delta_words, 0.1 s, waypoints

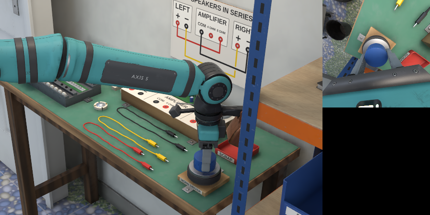R 129 806 1126, 0 100 0, 1 0 100, 57. Camera 875, 1 50 87, 100 -2 0

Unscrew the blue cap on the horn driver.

R right 1 down 1 ccw 23 close 10
